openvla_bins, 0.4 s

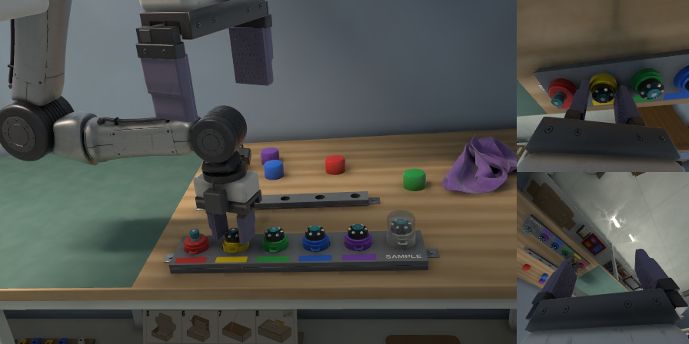R -35 -73 464, 11 91 41, -58 39 -71, 94. L -42 98 907, 11 91 40, 89 9 -44, 41. Base. Camera 500, -11 -91 -41

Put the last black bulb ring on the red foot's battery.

128 128 128 128 128 128 255 127 118 125 128 128 128 114 128 128 128
